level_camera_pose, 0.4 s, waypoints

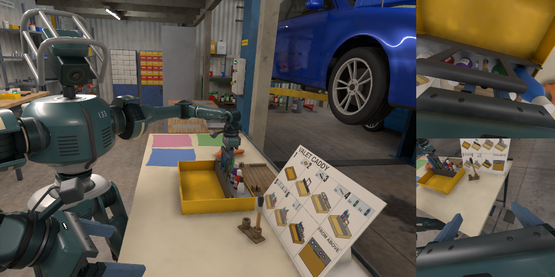R -137 317 344, 62 58 53, 66 0 -75, 110. L 113 455 1068, 0 100 0, -16 0 99, 31. Base. Camera 588, 1 31 95, 100 -4 0
R466579336562558553566500425110 L528614517500600500484500599031 B500500500

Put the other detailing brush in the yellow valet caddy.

L530599515
